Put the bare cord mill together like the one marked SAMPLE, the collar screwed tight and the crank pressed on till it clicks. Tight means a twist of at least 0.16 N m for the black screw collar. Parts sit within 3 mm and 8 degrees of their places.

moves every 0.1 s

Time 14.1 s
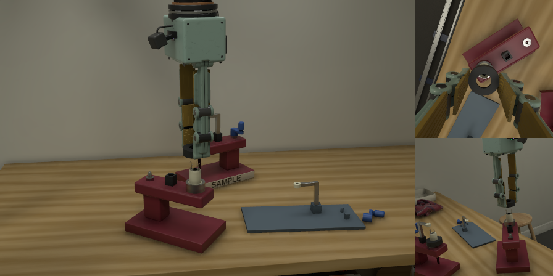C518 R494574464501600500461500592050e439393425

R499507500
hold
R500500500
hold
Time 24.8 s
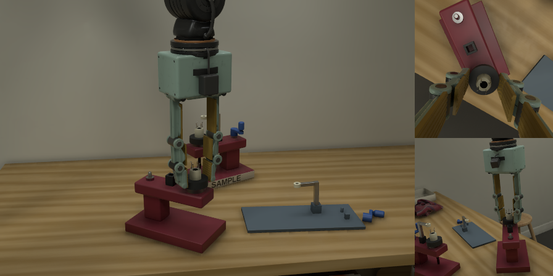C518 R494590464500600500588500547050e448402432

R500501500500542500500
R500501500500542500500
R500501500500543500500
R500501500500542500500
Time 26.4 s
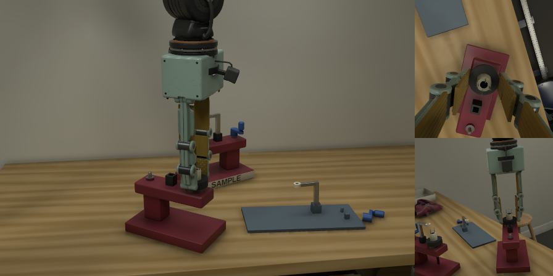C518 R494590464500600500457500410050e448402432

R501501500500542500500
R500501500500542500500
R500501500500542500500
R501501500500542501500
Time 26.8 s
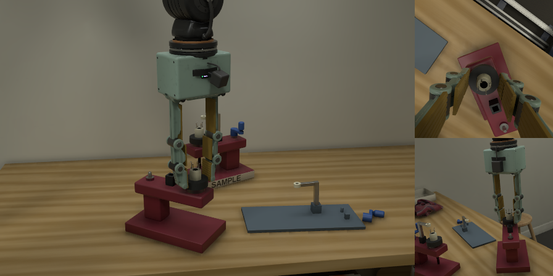C518 R494590464500600500413500451050e448402432

R501501500500542501500
R501501500500542500500
R500501500500542500500
R500501500500542500500
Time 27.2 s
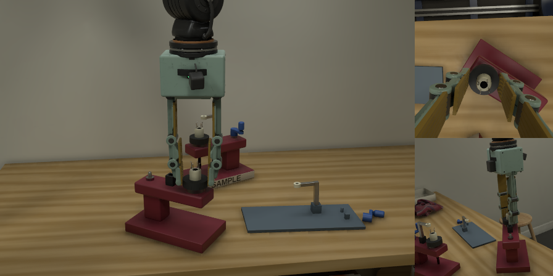C518 R494590464500600500400500504050e448402432

R501501500500542500500
R501501500500542500500
R501501500500535500500
R500501500501518500500
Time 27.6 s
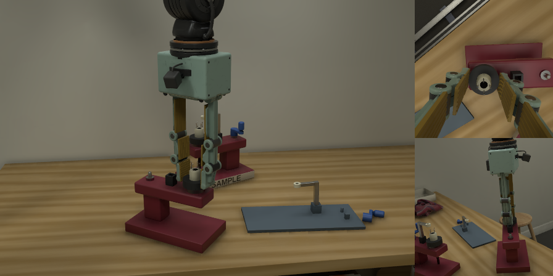C518 R494590464500600500424500565050e448402432

R500501500500505500500
hold
hold
hold
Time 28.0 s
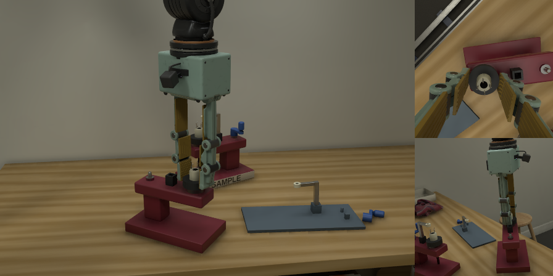C518 R494590464500600500427500568050e448402432

R501501500500499500510
R501501500500499500508
hold
R500500500
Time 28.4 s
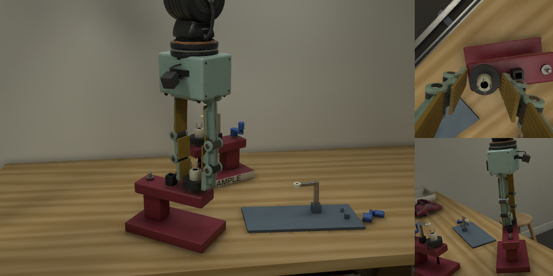C518 R494591464500600500427500568059e449402432

hold
hold
hold
R500500500500483500500
R500500500500466500500
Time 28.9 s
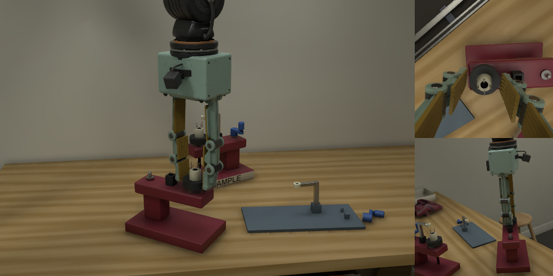C518 R494591464500600500416500555059e448402432

R500500500500458500500
R500500500500457500500
R500500500500457500500
R500500500500458500500
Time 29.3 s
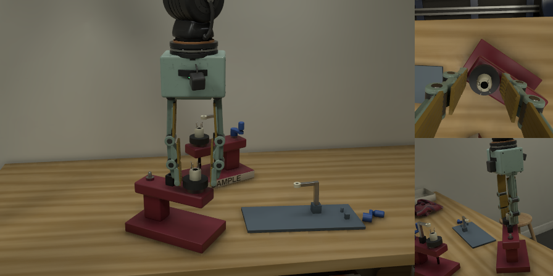C518 R494591464500600500400500495059e448402432

R500500500500459501500
R500500500500458501500
R500500500500458500500
R500500500500458500500
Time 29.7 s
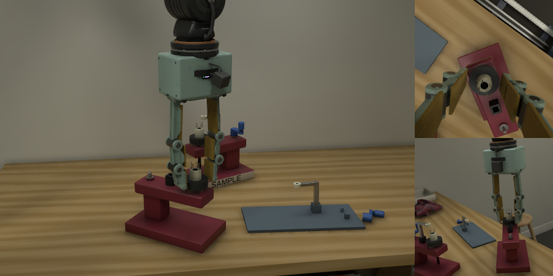C518 R494591464500600500422500438059e449402432

R500500500500458500500
R500500500500458500500
R499500500500458500500
R500500500500458500500
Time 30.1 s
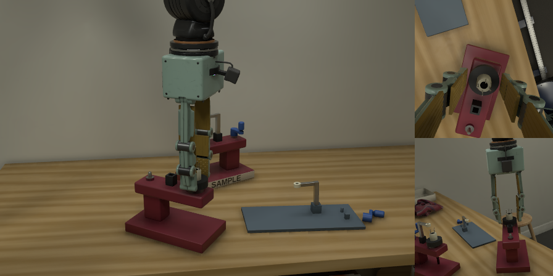C518 R494591464500600500473500404059e448402432

R500500500500458500500
R500500500500458500500
R500500500500458500500
R500500500500458500500
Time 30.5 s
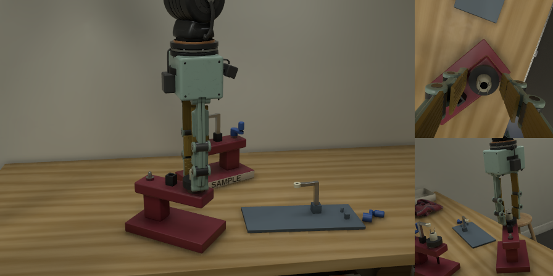C518 R494591464500600500535500406059e448402432

R500500500500458500500
R500500500500459500500
R500500500500458500500
R500500500500458500500
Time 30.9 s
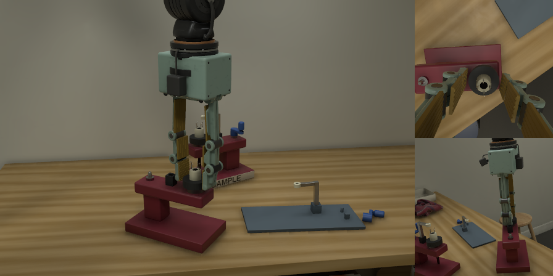C518 R494591464500600500583500444059e448402432

R500500500500458500500
R500500500500458500500
R500500500500458500500
R500500500500459500500
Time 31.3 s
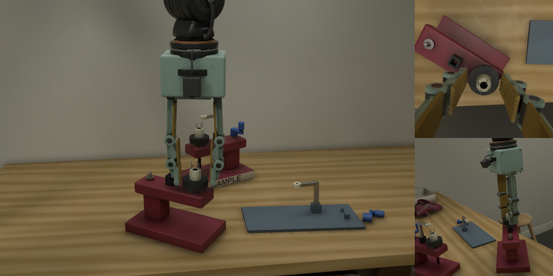C518 R494591464500600500600500503059e448402432

R500500500500458500500
R500500500500458500500
R500500500500466500460
R500500500500482500460
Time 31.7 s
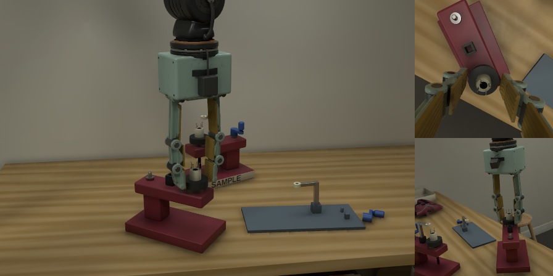C518 R494591464500600500586500551059e448402432

R500500500500495500460
R500500500500500500460
R501500500500501500490
R501500500500501500490
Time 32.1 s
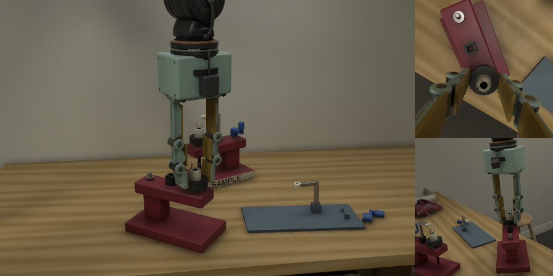C518 R494591464500600500584500555050e448402432

R501500500500501500490
hold
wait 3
R501500500500517500500
R501500500500535500500
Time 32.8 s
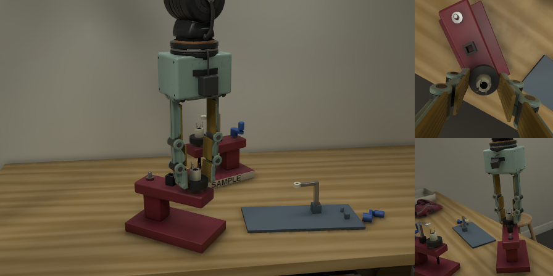C518 R494591464500600500585500553049e449402432

R501501500500543500500
R501501500500543500500
R501501500500542500500
R501501500500542500500
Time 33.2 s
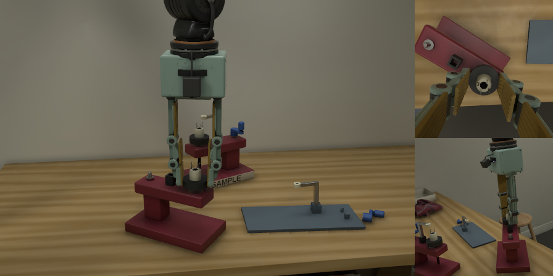C518 R494591464500600500599500487049e449402432

R501501500500543500500
R500501500500543500500
R500501500500543500500
R501501500500543500500
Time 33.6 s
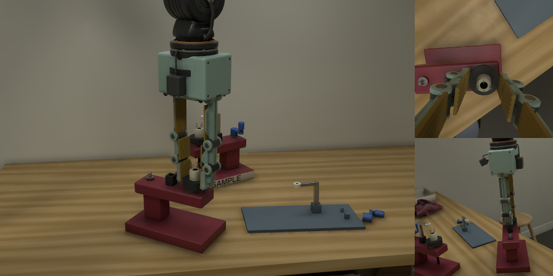C518 R494591464500600500578500437049e449402432

R501501500500543500500
R501501500500542500500
R500501500500542500500
R500501500500543500500
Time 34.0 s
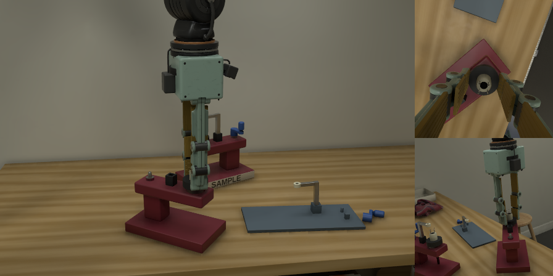C518 R494591464500600500519500402049e449402432

R500501500500543500500
R501501500500542500500
R501501500500542500500
R500501500500542500500
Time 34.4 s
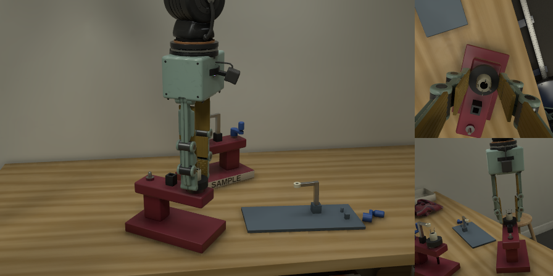C518 R494591464500600500465500407049e449402432

R500501500500542500500
R500501500500542500500
R501501500500542500500
R501501500500542500500
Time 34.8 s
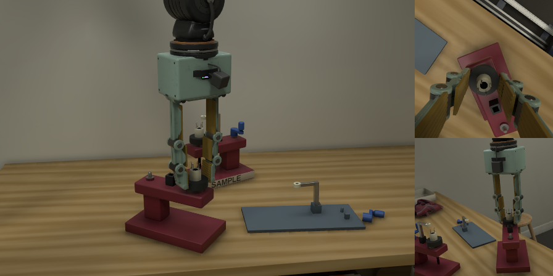C518 R494591464500600500416500445049e449402432

R501501500500542500500
R500501500500542500500
R500501500500542500500
R501501500500542500500
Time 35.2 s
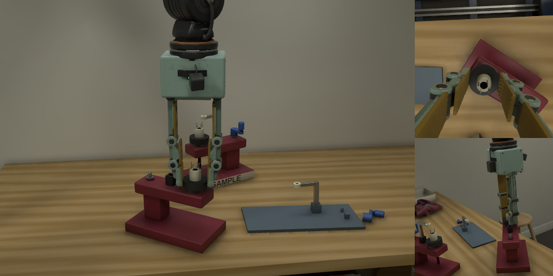C518 R494591464500600500400500504049e449402432

R501501500500542500500
R501501500500542500500
R501501500500534500500
R501501500500518500500
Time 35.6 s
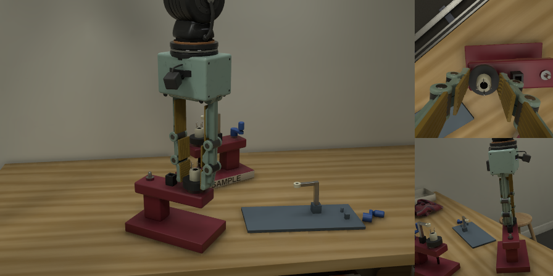C518 R494591464500600500424500565049e449402432

hold
hold
R501501500500499500510
R501501500500499500509
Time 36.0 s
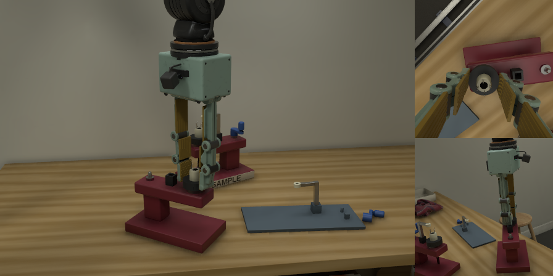C518 R494591464500600500427500568049e449402432

hold
hold
hold
hold
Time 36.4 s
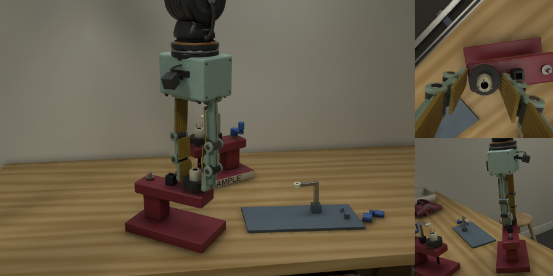C518 R494591464500600500427500568059e449402432

R499499500500483500500
R500499500500466500500
R500500500500458500500
R500501500500458500500
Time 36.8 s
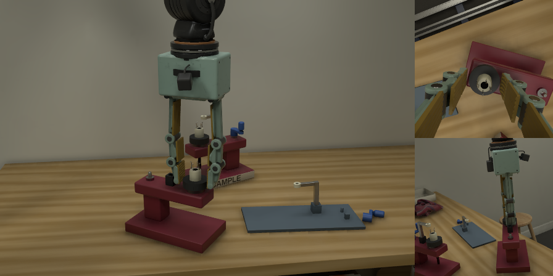C518 R494591464500600500404500527059e449402432

R500500500500458500500
R500500500500458500500
R500500500500458500500
R500500500500458500500
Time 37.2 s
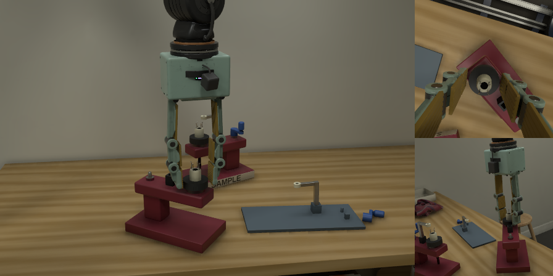C518 R494591464500600500406500465059e449402432

R500500500500458500500
R500500500500458500500
R500500500500458500500
R500500500500458500500
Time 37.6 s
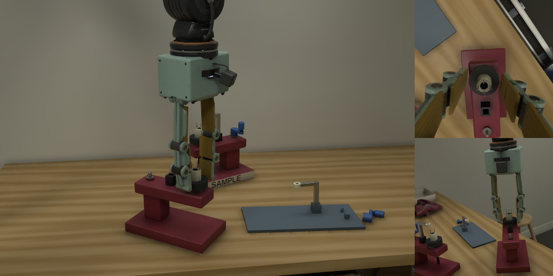C518 R494591464500600500444500417059e449402432

R500500500500458500500
R500500500500458500500
R500500500500458500500
R500500500500458500500
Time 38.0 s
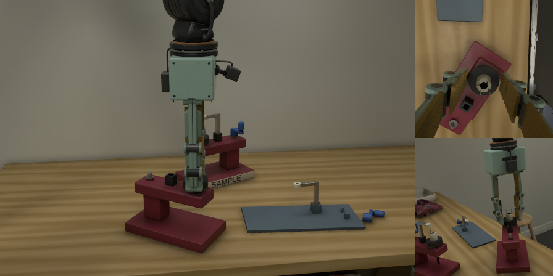C518 R494591464500600500504500400059e449402432

R500500500500458500500
R500500500500459500500
R500500500500459500500
R500500500500458500500
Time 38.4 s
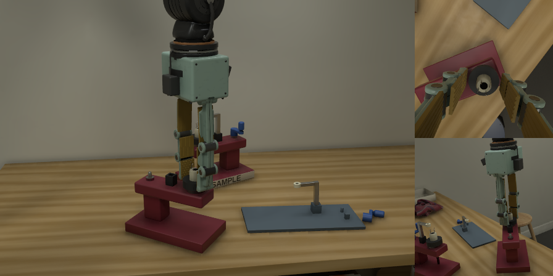C518 R494591464500600500561500421059e449402432

R500500500500458500500
R500500500500458500500
R500500500500458500500
R500500500500458500500
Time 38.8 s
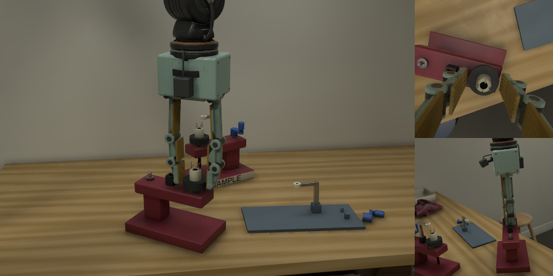C518 R494591464500600500596500471059e449402432

R500500500500458500500
R500500500500458500500
R500500500500458500500
R500500500500458500500
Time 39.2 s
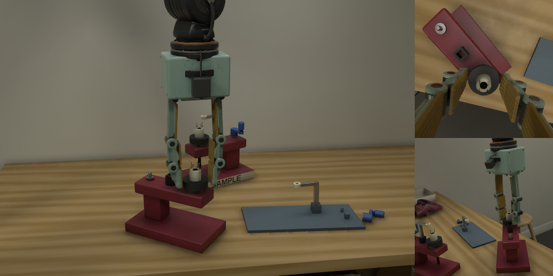C518 R494591464500600500594500533059e449402432

R500500500500466500460
R500500500500483500460
R500500500500496500460
R501500500500500500460
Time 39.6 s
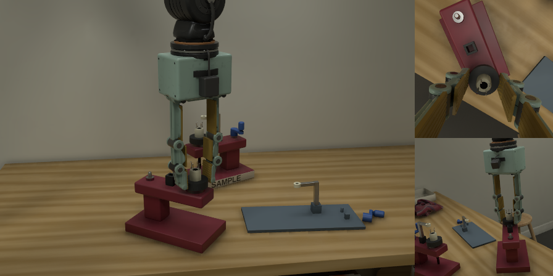C518 R494591464500600500584500554051e449402432

R501500500500500500490
R500500500500501499490
R500500500500501499490
R500500500500500500500
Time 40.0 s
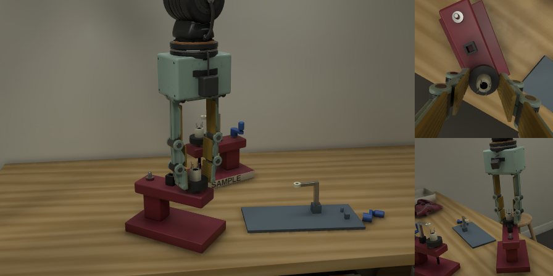C518 R494591464500600500584500554051e449402432

hold
hold
hold
hold
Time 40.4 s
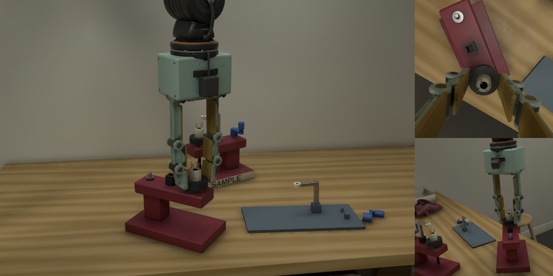C518 R494591464500600500584500554051e449402432

R501500500500517500500
R501501500500535500500
R501501500500542500500
R500501500500542500500
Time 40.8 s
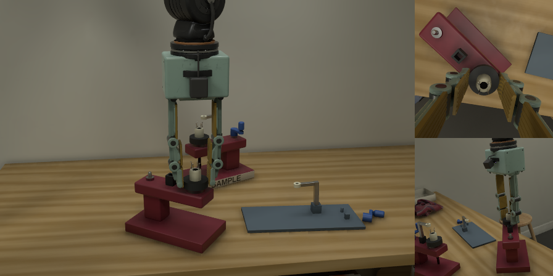C518 R494591464500600500600500509051e449402432

R500501500500543500500
R500501500500543500500
R501501500500542500500
R501501500500541500500
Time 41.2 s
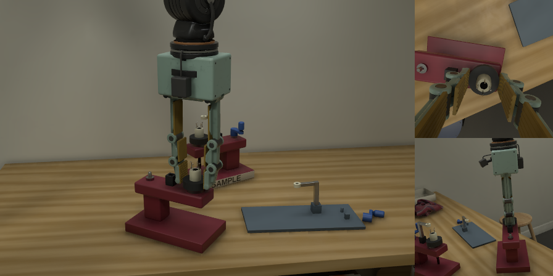C518 R494591464500600500586500449051e449402432

R501501500500542500500
R500501500500542500500
R501501500500542500500
R501501500500542500500
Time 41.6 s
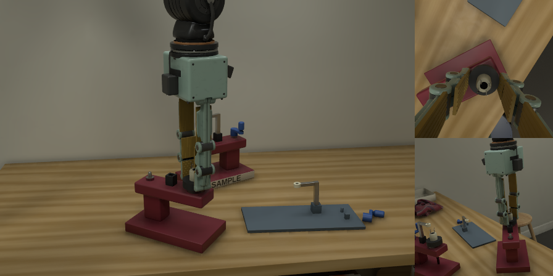C518 R494591464500600500540500408051e449402432

R501501500500542500500
R500501500500542500500
R501501500500542500500
R501501500500542500500
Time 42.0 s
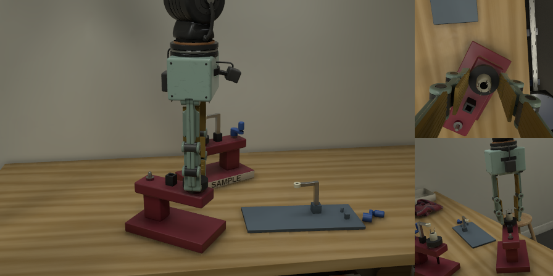C518 R494591464500600500479500402051e449402432

R501501500499542500500
R501501500500542500500
R500501500500542500500
R501501500500542500500
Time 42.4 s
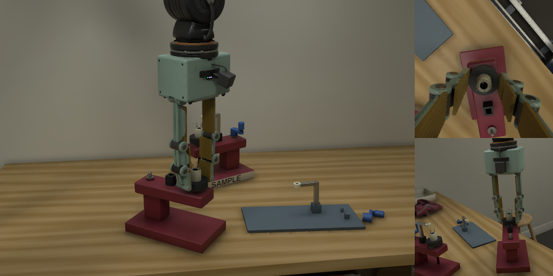C518 R494591464500600500426500433051e449402432

R501501500499542500500
R501501500500542500500
R500501500500542500500
R501501500500542500500
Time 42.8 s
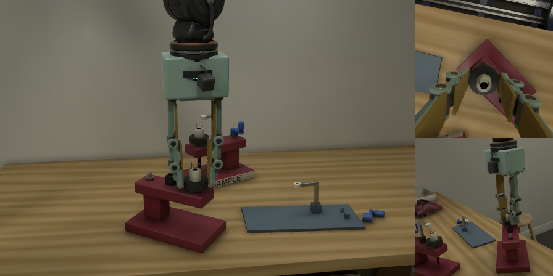C518 R494591464500600500401500489051e449402432

R501501500500542500500
R501501500500542500500
R501501500500542500500
R501501500500543500500
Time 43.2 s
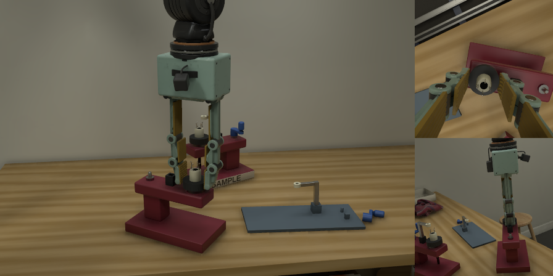C518 R494591464500600500412500548050e449402432

R500501500500536500500
R501500500500519500490
R501500500500507499490
R500500500500503499490
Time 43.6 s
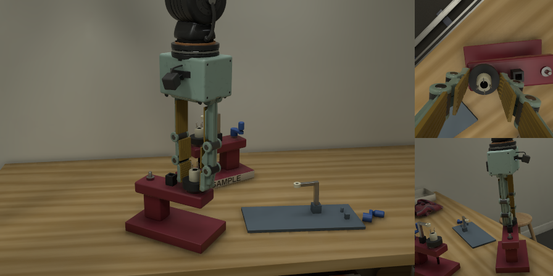C518 R494591464499600500425500567051e449403432

hold
hold
hold
hold
R500500500500502500510
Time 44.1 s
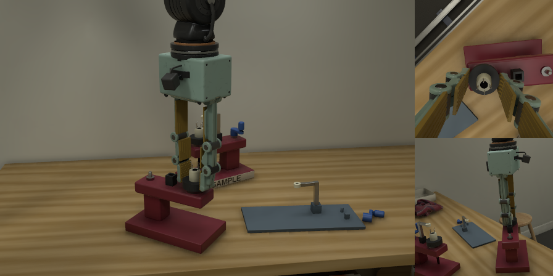C518 R494591464500600500426500567050e449402432

R500500500500502500509
hold
hold
hold
hold
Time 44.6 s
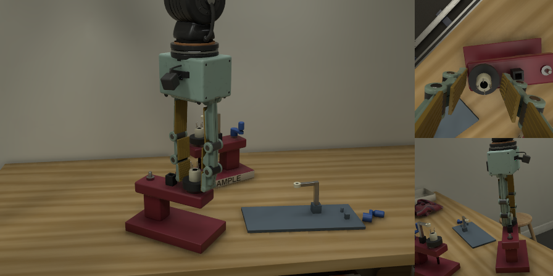C518 R494591464500600500427500568060e449402432

R500494500
R500485500
R500471500
R502462500500497500500
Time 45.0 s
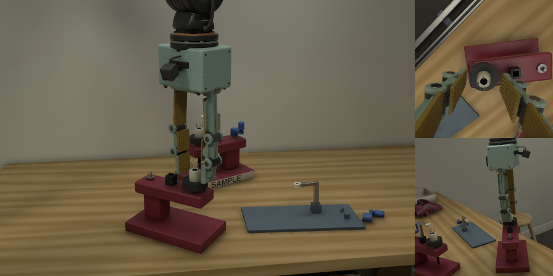C518 R494585464500600500427500568060e445399430

R511464502500484501500
R522473504500471501469
R528487506500463502500
R528494506501461502500
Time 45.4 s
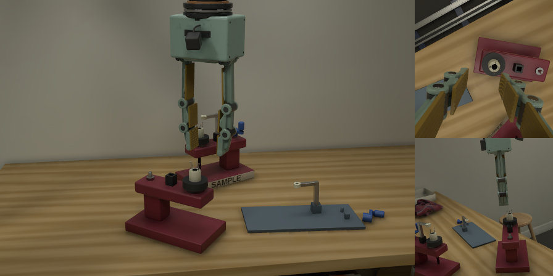C518 R501573466499600501408499538049e443395425

R528500505501461502500
R528503505501462501500
R528504506502462500500
R528504506503462500500
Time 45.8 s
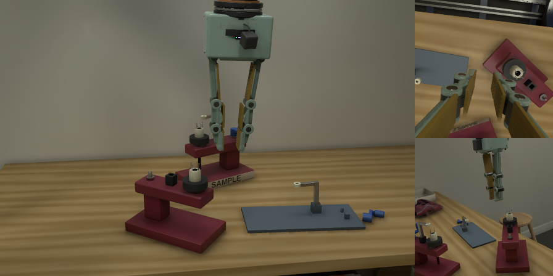C518 R512573468496600501401496489029e450400426

R528504505503462500500
R528505505503462500500
R528507506503462500500
R528507505503462499500
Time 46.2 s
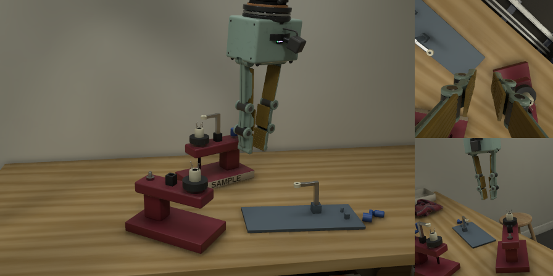C518 R523575470493600502422496438029e459407427

R528507505504463499500
R527507505504463499500
R528507505504462499500
R528508506504461499500
